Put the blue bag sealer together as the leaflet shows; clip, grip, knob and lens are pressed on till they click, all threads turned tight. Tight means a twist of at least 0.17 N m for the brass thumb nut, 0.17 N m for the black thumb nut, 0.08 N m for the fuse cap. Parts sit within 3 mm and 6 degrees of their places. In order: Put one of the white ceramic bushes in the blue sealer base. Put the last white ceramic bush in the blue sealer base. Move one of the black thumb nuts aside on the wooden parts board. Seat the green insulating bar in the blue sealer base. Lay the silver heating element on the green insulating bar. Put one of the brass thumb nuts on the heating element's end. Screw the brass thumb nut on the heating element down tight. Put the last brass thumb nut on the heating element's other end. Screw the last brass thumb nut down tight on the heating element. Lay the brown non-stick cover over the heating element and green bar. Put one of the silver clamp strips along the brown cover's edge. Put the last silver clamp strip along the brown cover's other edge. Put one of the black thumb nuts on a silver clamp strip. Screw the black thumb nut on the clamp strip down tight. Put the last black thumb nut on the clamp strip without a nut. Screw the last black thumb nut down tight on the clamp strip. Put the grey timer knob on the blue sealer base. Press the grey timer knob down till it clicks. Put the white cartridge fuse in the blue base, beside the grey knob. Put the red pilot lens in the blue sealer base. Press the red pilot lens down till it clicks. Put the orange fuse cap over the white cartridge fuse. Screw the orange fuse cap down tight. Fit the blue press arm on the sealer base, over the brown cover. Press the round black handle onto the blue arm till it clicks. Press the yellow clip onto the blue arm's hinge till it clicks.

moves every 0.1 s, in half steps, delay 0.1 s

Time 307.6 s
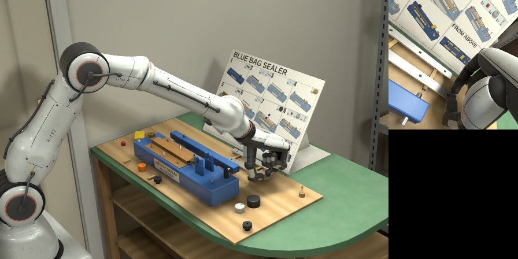C526 R541737638507600494579499561003t524548655i526582656m509564589r486560580l469560572e430622583

R504498490
R504498490
R506498489
R507498490
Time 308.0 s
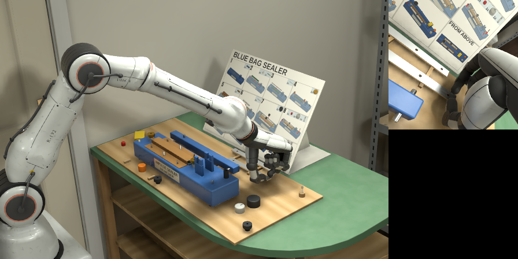C526 R542737636507600494579499561003t524548655i526582656m509564589r486560580l469560572e431622582

R506498492
R504498490
R506498489
R506498489
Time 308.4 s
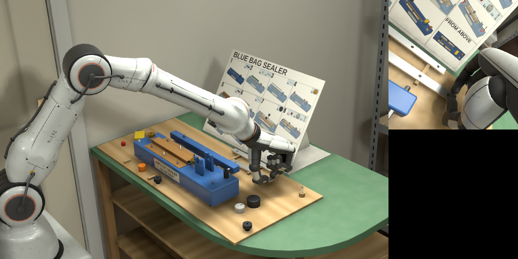C526 R544736635507600494579499561003t524548655i526582656m509564589r486560580l469560572e432622582

R504500490
R504500490
R504498490
R506496489
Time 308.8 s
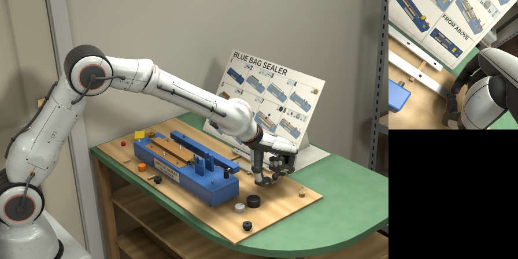C526 R545737633507600494579499561003t524548655i526582656m509564589r486560580l469560572e433623581

R506498489
R506498492
R506498492
R504498490
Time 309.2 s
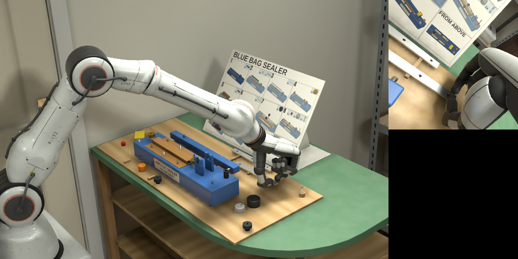C526 R547737630507600494579499561003t524548655i526582656m509564589r486560580l469560572e434623581

R504500490
R504500490
R506502489
R506502489t501512494i502490496r499501499
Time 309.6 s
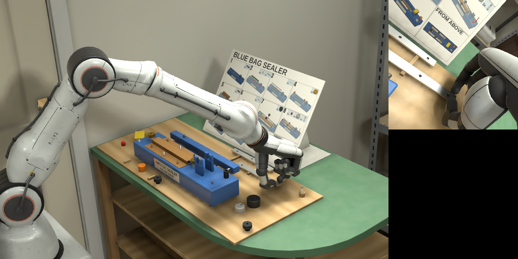C526 R548737629507600494579499561003t524548655i526582656m509564589r486560580l469560572e434624580

R506500492
R506498492
R504500490
R504500490
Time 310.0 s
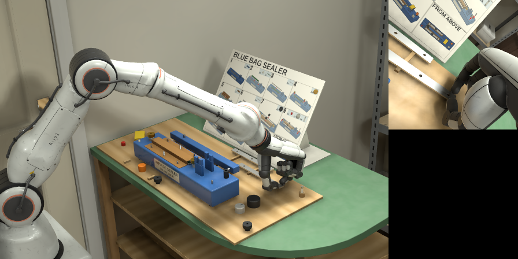C526 R550737626507600494580499561003t524549654i526582657m509564589r485561579l469560572e436625579

R504500490
R506498489
R506500489
R504500490
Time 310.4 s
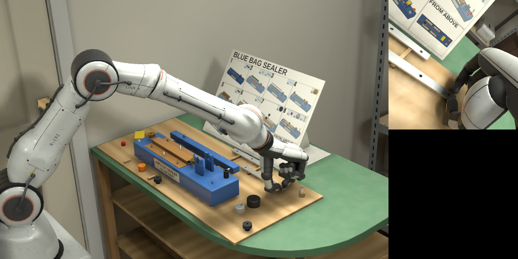C526 R551738625507600494579499561003t524549654i526582657m509564589r485561579l469560572e437625579

R504500490
R506500492
R504500493
R502500496
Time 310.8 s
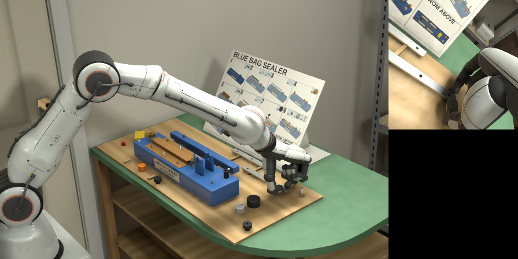C526 R553738623506600494580499561003t524549654i526582657m509564589r485561579l469560572e438626578

R500498497
hold
hold
Rt502510496
Rt501505498i501495498
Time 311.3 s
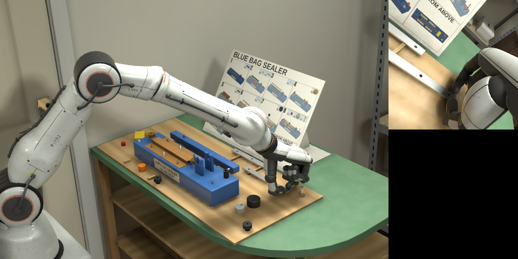C526 R553738622506600494580499561003t524549654i526582657m509564589r485561579l469560572e438626578

Rt500500499i500501500
Rt500499500
Rt500498500i500502500
Rt500495501i499506500m500499503r500499502l500499502
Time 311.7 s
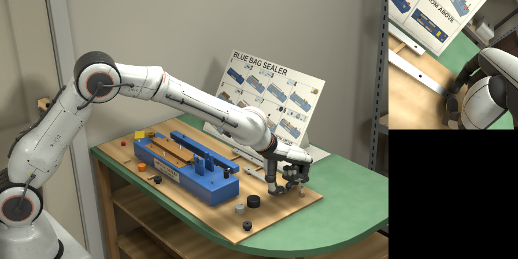C526 R554738622507600494580499561004t524548654i526583657m509564589r485561579l469560572e438626578

Rt500493500i499508499m500498509r500498506l501497504
Rt500496500i499506499m500497511r500498505l501497508
Rm500499510r500498509l501499504
Rm500500507l500500502
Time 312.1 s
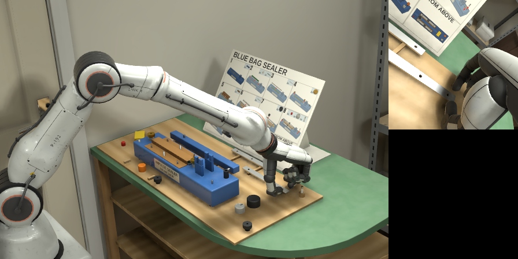C526 R553738622507600494580499561012t524542654i525590657m509561599r486558585l469557578e438626578

Rm500501505r500499507l500500502
Rr500500503
Rr500500502l501500502
Rr500500501l501500502
Rl501500502
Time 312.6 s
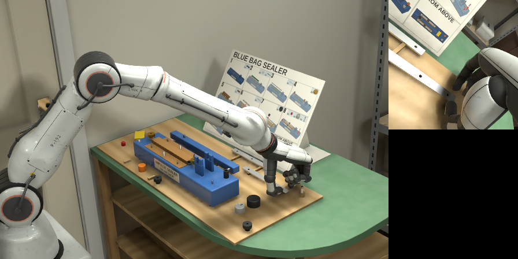C526 R553738622507600494580499561013t524543654i525591657m509562605r486557594l469557582e438626578

Rl500500502
R497492500l500499502
R497482500
R491468508503500500500l501499501
R481454521506500503500
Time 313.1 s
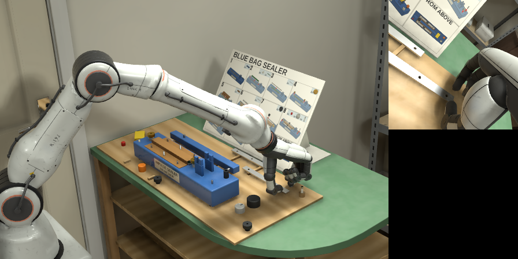C526 R553735623507600494580498561013t524543654i525591657m509562605r486557594l469556584e436625578

R469456537508498506500
R459468553510498507500
R455486557511500509500
R458494548511500509500
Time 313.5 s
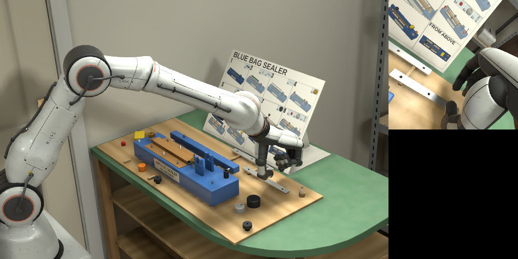C526 R546728632503600500579498561013t524543654i525591657m509562605r486557594l470555584e433622578

R472498532507500507500
R485500517504500504500
R493506507
R496510501
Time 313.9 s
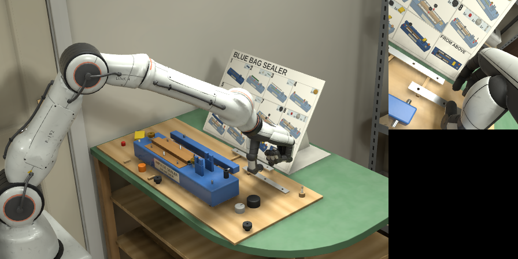C526 R541729638499600505579498561013t524543654i525591657m509562605r486557594l470555584e431621580

R499508499
R499504499
hold
hold
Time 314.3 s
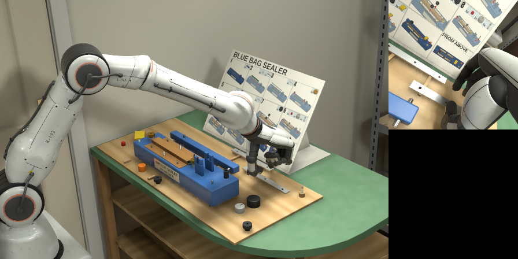C526 R541731639498600505579498561013t524543654i525591657m509562605r486557594l470555584e431621580

R499500499500498500500
R497512497500496500500
R496526496500494500500
R496528496
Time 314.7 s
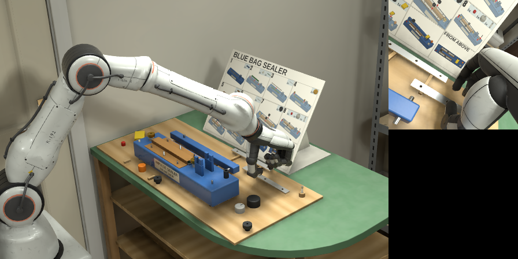C526 R540733638498600504578499562013t524543654i525591657m509562605r486557594l470555584e432622580

R497520497501498499500
R499512499
R499508499
hold
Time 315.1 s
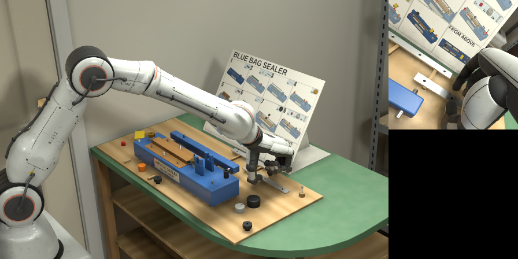C526 R540737638498600505577498564013t524543654i525591657m509562605r486557594l470555584e434623580

R497500500
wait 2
Rt500503500i500497500
Rt500505500i500495500
Ri500495500
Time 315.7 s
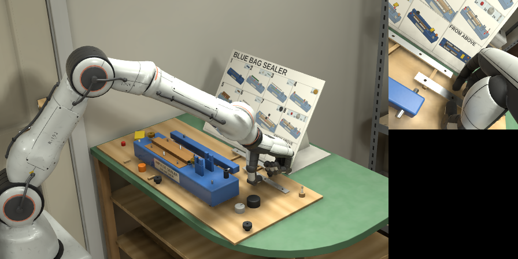C526 R540738638498600505577498564012t524543654i525590657m509562605r486557594l470555584e434623580

Rt500503500i500495500
Ri500495500
Rt500502500i501495500
Rt500503500i501495500
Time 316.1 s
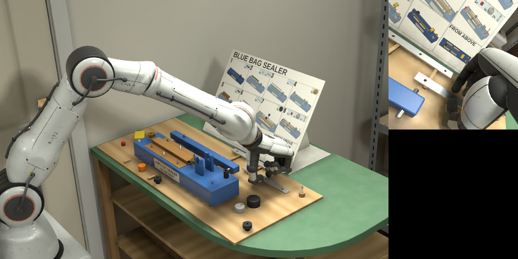C526 R540738638498600505577498564004t524548654i525584657m509562605r486557594l470555584e434623580

Rt500503500i501495500
Rt500501499i500498498
Rt501503498i501496497m500500496r500501496l500501497
R499500499r500500496l501501496
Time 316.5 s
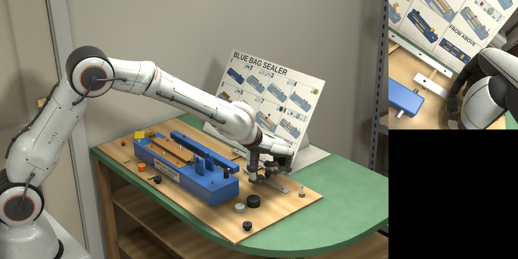C526 R540737638498600505577498564002t524548655i526581657m509562605r486557594l470555584e434623580

Rt501505498i501495498m500500495r500500496
Rm500500495r500500496l501501497
Rr500500496l500501497
Rm500500496r500501496l500501497
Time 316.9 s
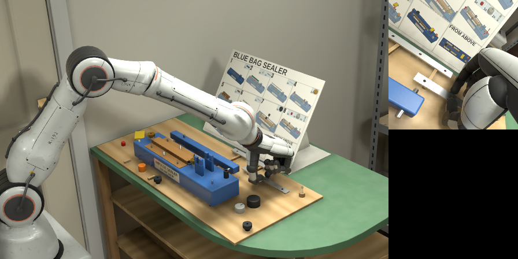C526 R540738638498600505577498564002t524548655i526581657m509562598r486557588l470557579e434623580

Rm500500496r500501496l500501497
R499490499
R497480500m500501497r500501497l500501497
R493464501
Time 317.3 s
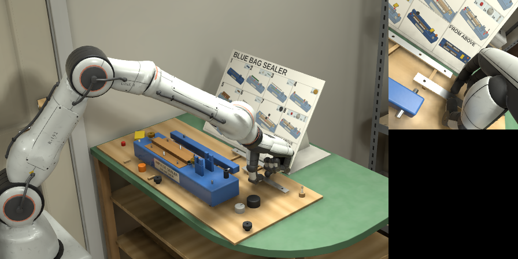C526 R540737638498600505577498564002t524548655i526581657m509562594r486558584l469558576e434623580

R486452505m500501498r499502498
R470440512
R451434521
R433436531499500499500
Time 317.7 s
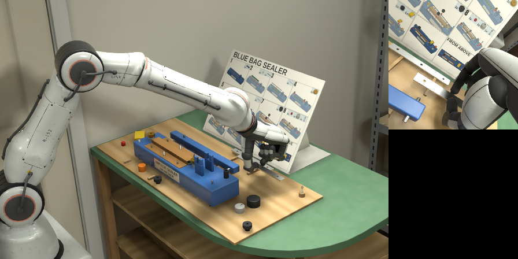C526 R536726640499600505577498564003t524548655i526581657m509564591r485560581l469559574e428619579

R418446536496502498500
R411464540
R410480542
R410492542497500500500
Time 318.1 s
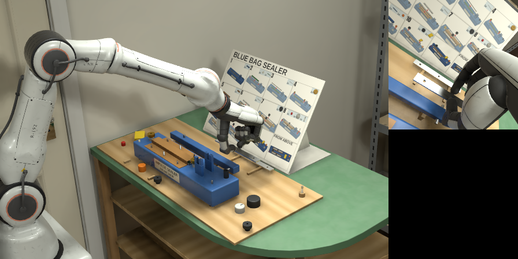C526 R518716648500600504578497563003t524548655i526581657m509564591r485560581l469559574e413612578

R408496540
R407498542499500501500
R410498542499502501500
R413498539497502500500
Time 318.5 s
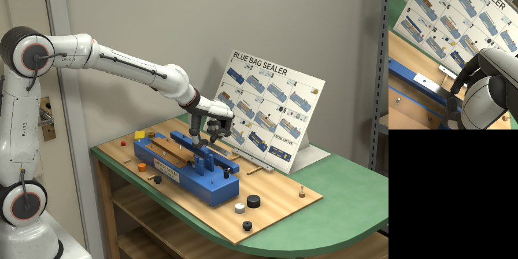C526 R496716658501600502578497562003t524548655i526581657m509564591r485560581l469559574e399608575

R414498537
R427498534
R443498527
R463500516499500501500
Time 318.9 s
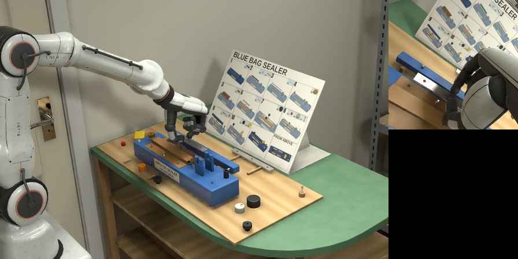C526 R480715666502600501578497562003t524548655i526581657m509564591r485560581l469559574e392606573

R480502508
R493508501
R499512499
R500508497501500501500
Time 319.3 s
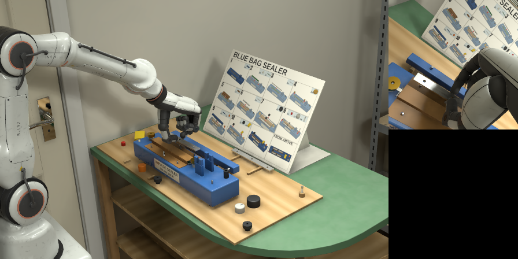C526 R478717667502600501578498562003t524548655i526581657m509564591r485560581l469559574e392606573

R500502497
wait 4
R500498497
hold
hold
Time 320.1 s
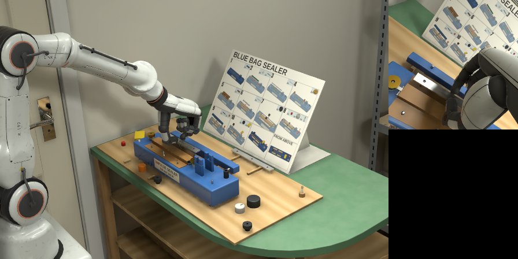C526 R478718667501600501578498562003t524548655i526581657m509564591r485560581l469559574e392606573

hold
R500502497500502500500
R500506497
R499506499
R499504499
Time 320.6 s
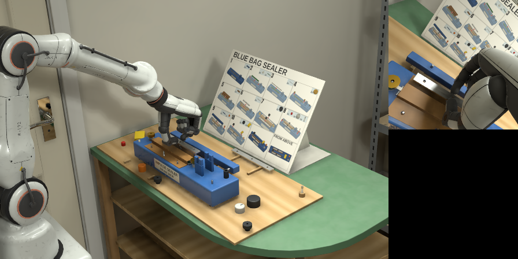C526 R478718667501600501579498561003t524548655i526581657m509564591r485560581l469559574e393607574

hold
hold
hold
R500500497501502499500
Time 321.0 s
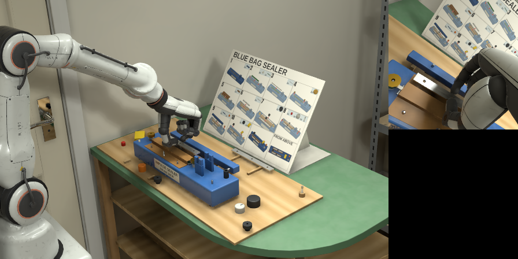C526 R478719667501600501579498561003t524548655i526581657m509564591r485560581l469559574e393607574

R499502499
R499504499
R499504499
R500504497
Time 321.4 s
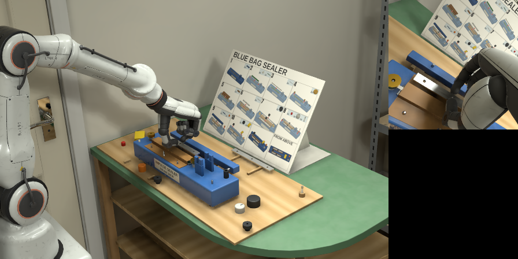C526 R478720667502600502580498561003t524548655i526581657m509564591r485560581l469559574e393607574

hold
hold
hold
R499500499
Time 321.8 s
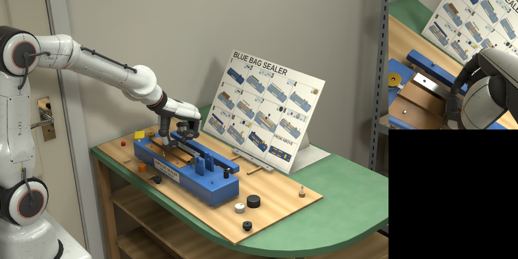C526 R478721667502600502580498561003t525548655i526581657m509564591r485560581l469559574e393607574

hold
hold
hold
Rt500502499i500498499
Rt499500500i500499500
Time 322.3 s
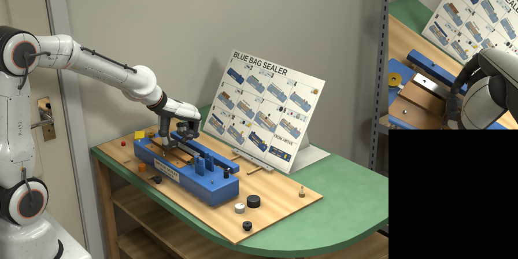C526 R478721667502600502579498561003t524548655i526581657m509564591r485560581l469559574e393607574

Rt500499500i500501500
Rt500498500i500502500
Rt501497500i500503500
Rt500496500i499504500
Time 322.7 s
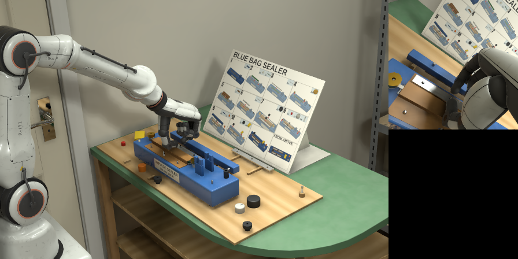C526 R478721667502600502580498561006t524546655i526583657m509564591r485560581l469559574e393607574

Rt500495500i499507500m500499505r500498503l500499502
Ri499506499m500499508r500498506l501496505
Rm499500509r500499505l501497505
Rm499499508r500500503l501499503
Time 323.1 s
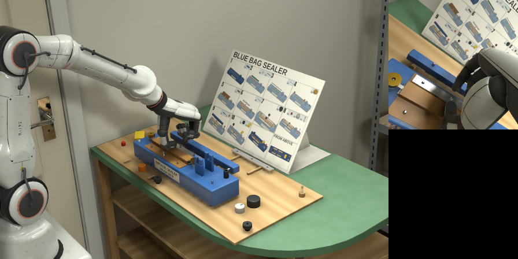C526 R478721667502600502580498561013t524542655i525590657m509563599r486558587l469556578e393607574

R499496499m500499506r500500503l501500502
R499488499i500499500m500500503r500500503l501500502
R500484497t500501500m500500502r500500503l500500502
Rt500502500r500500503l500500503
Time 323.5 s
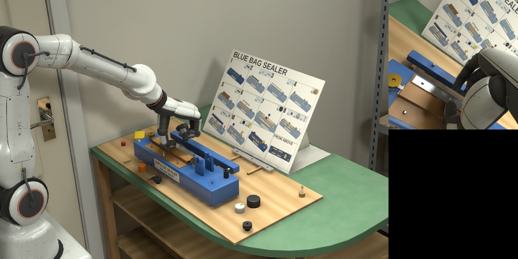C526 R478719667502600502579497561013t524541655i525590657m509562605r486558590l470556581e393607574

Rt500502500m500500501r500500503
Rl501500503
Rr500499502
R499494499
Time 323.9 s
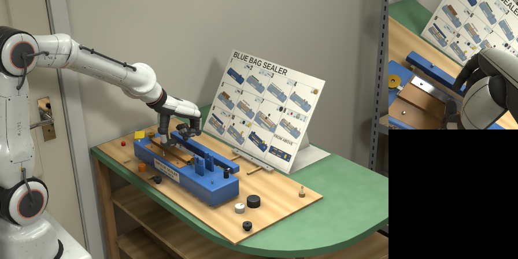C526 R478719667502600502580497561011t524543655i525590657m509561605r486558593l470555584e393607574

R499484499
R499470499
R499460499
R499464499
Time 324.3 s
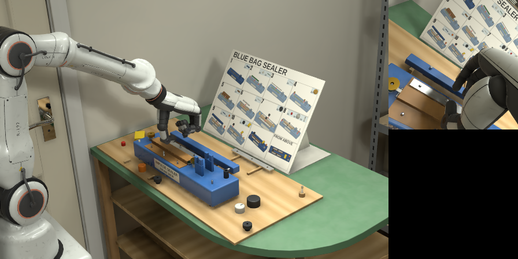C526 R478715667502600502580497561011t524543655i525590657m509561605r486557594l470555585e391606572

R500482497
hold
hold
R500498500
Rt505502501i499504502m500500502
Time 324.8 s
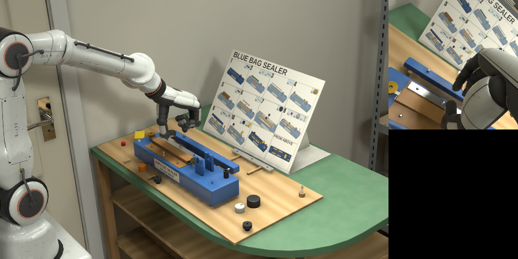C526 R478711667502600502580497561011t524543655i525590657m509561605r486557594l470555585e390606571

Rt535519502i497528511m499501520r500499507l500500502
Rt559544491i498570507m496542565r498513549l499500520
Rt560566472i508593487m494616561r491573576l489530556
Rt529574456i511577472m499642517r490636541l474591551
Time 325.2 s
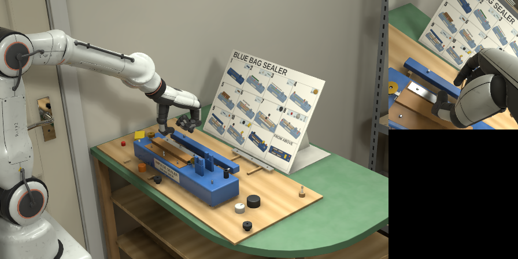C526 R478711667502600502580497561018t574573654i522643669m506581658r485560629l470554599e390606571

Rt492564456i513540475m502602477r493623498l475609515
Rt486535475i508513488m503541476r498565474l483577483
Rt491513489i503498502m501508494r500515488l496526485
Rt499488510i492468527m499470519r500490507
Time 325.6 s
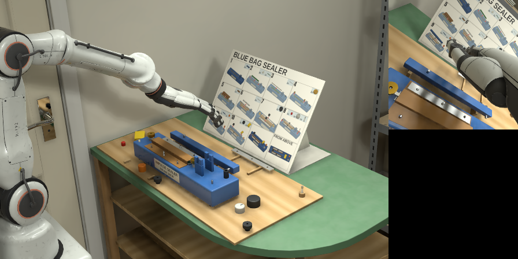C526 R478711667502600502580497561039t584645606i537701640m506711652r476696648l443665630e390606571

Rt492467519i487422541m499403522r503439523l504470516
Rt476448518i489386530m501364475r507379496l515419512
Rt458439501i496410510m503395435r509383443l524396468
Rt461451492i502450496m503455437r507433431l519427445
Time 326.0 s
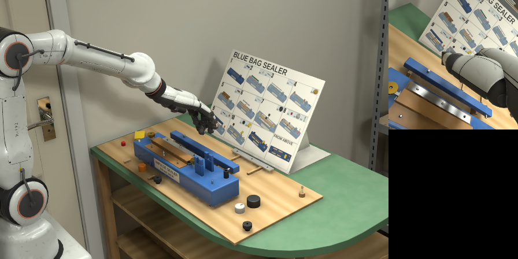C526 R478711667502600501580498561000t565605625i522602683m507583654r480594660l453603647e390606571

Rt474470493i501487497l513476449
Rt488488495i500498499r501498489
Rt495496497i500494498m500499497r500500492l501501492
R500496497t497498497m500500498r500501493l500500497
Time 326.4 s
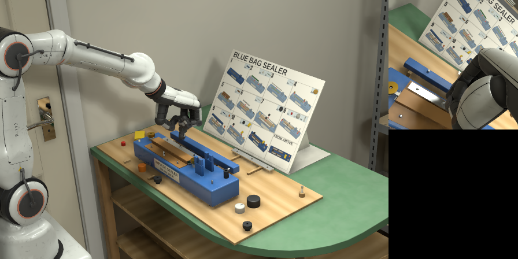C526 R478711667502600502580497561000t533565617i524575679m509562607r486557601l468555588e390606571

R499490499i501494498
R506490500i501495499
R516494499503500500500
R535500497507498499500i500499500
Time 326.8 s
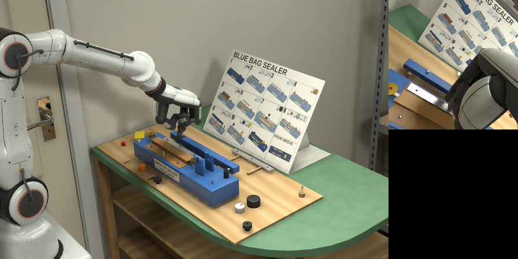C526 R479710667502600502579497561000t530563614i525567676m509562605r486558594l468555585e391606571

R560500496513498499500i499502501
R574500496516498499500
R576498496516498499500
R576498496517498498500
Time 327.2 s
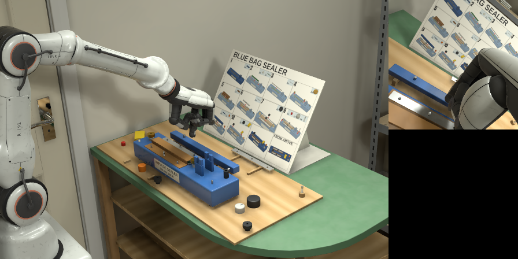C526 R490710667502600509579492561000t530563614i525567677m509562605r486558594l468555585e395607574

R578498495516498496500
R575498495516498496500
R575498498517498498500
R582500496518500496500
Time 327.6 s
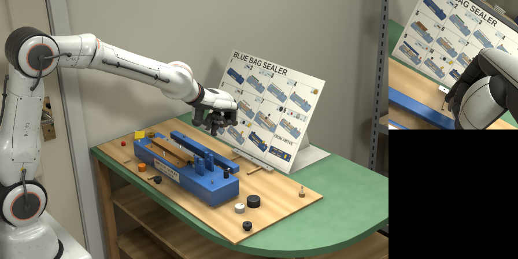C526 R509710667503598521577485561000t530563614i525567676m509562605r486558594l468555585e408610579

R593502497521498496500
R599508497521498496500
R595522498521498496500
R574536499518498496500
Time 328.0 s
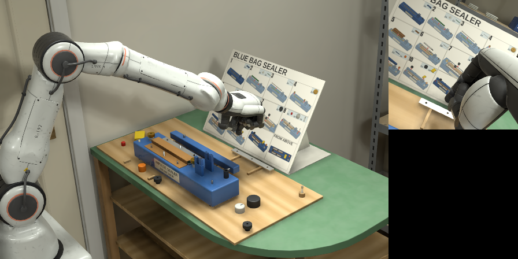C526 R529712667503594534576476560000t530563614i525567676m509562605r486558594l468555585e424617582

R548546498513500496500
R527546499509502497500
R508536500
R500520500
